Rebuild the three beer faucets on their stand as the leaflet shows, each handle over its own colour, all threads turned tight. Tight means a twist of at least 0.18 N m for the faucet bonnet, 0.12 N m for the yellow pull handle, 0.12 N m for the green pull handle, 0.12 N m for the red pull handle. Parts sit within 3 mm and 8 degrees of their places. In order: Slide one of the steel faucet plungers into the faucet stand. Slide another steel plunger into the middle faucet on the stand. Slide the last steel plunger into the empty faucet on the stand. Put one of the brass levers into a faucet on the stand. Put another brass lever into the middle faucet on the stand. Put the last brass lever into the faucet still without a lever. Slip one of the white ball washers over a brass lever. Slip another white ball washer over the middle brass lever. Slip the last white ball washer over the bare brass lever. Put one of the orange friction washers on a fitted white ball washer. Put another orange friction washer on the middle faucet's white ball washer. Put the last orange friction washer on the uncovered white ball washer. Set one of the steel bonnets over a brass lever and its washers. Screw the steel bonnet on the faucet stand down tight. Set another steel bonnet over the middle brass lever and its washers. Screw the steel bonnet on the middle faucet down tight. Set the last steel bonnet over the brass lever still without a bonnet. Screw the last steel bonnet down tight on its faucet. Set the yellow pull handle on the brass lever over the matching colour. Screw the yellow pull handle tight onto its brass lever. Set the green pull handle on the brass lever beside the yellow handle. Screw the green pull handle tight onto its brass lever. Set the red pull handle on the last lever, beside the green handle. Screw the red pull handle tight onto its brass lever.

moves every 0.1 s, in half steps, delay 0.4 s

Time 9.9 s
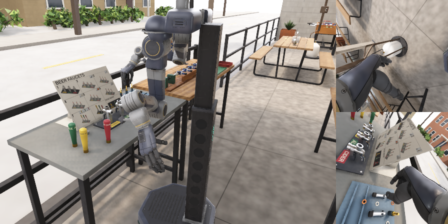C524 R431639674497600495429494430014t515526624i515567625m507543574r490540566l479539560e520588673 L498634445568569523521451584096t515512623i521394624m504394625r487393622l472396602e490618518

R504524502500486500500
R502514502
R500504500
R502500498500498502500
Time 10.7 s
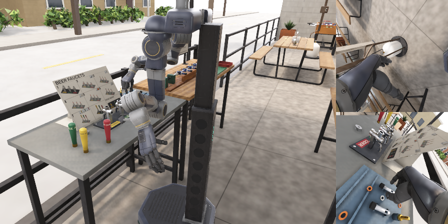C524 R432654677497600494449493414015t515525624i515567625m507543574r490540566l479539560e511587673 L498634445569569523521451584096t515512623i521394624m504394625r487393622l472396602e490617518

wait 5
R498510496502502500500
R494522494
R494526494
R496524496
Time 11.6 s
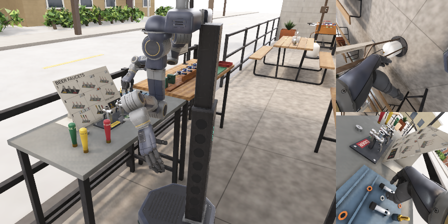C524 R432654677496600494450493414015t515525624i515567625m507543574r490540566l479539560e511587673 L498634445568569523521451584096t515512623i521394624m504394625r487393622l472396602e490617518

R500520496
R502514498
hold
hold
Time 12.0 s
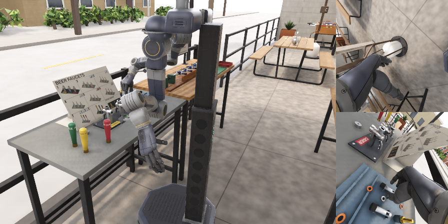C524 R431659676496600494449493414015t515525624i515567625m507543574r490540566l479539560e508589671 L498634445568569523521451584096t515512623i521394624m504394625r487393622l472396602e490617518

hold
Rt500506500i500495500
hold
Rt500505500i500495500
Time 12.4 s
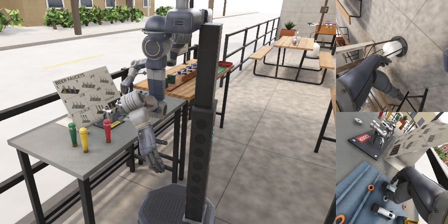C524 R431661675496600494449493414015t515525624i515567625m507543574r490540566l479539560e507589670 L498634445568569523521451584096t515512623i521394624m504394625r487393622l472396602e490617518

Rt500504500i500495500
Rt500504500i500495500
Rt500504500i501495500
Rt500505500i501495500
Rt500502499i500498499
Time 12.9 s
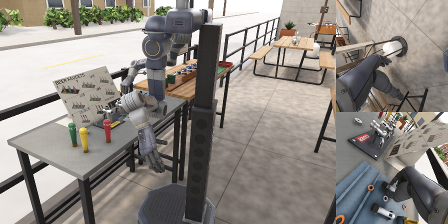C524 R431661675496600494449493414005t515532624i515561626m507543574r490540566l479539560e507589670 L498634445569569523521451584096t515512623i521394624m504394625r487393622l472396602e490617518

Rt501506498i501494498m500500499r500500499l500500499
Rt501510496i502490496m500500497r500500497l500500497
Rt501511496i502489496l501500497
Rt501511497i502488496m500500497r500500497
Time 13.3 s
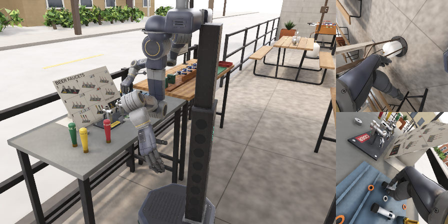C524 R431661675496600494449493414001t515534625i516558626m507543574r490540566l479539560e508589670 L498634445568569523521451584096t515512623i521394624m504394625r487393622l472396602e490617518

Rm500500497r500500497l501501498
Rm500500497l500500498
Rm500500497r500500497l500500498
R502494500m500500497r500500497l500500498
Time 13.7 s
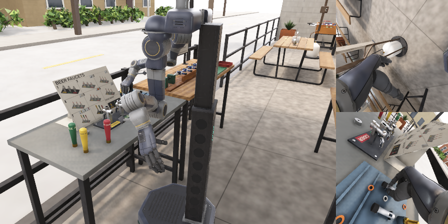C524 R431661675496600494449493414000t515535624i516557625m507543571r490540563l479539557e507589670 L498634445569569523521451584096t515512623i521394624m504394625r487393622l472396602e490617518

R502486500
R502476498m500500497r500501498l500501498
R502468496
R502458492e515488513
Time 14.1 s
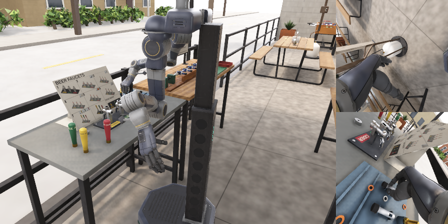C524 R431661675496600494449493414000t515536624i517557626m507544567r490540559l479540554e508589670 L498634445568569523521451584096t515512623i521394624m504394625r487393622l472396602e490617518

R503448484502500498500i501489496m500501498r499501499l500501499
R508440470
R513436453
R516438435502498498500t502511496r500501499
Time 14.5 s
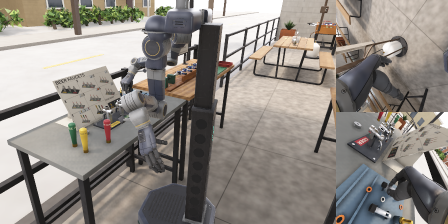C524 R431654675496600494449493414000t515535624i517557625m507544564r490541558l478541552e511588672 L498634445568569523521451584096t515512623i521394624m504394625r487393622l472396602e490617518

R517446417e534502500
R520458407502500498500e530506496
R520468403502500498500e525510492
R520476401502498498500e517512489
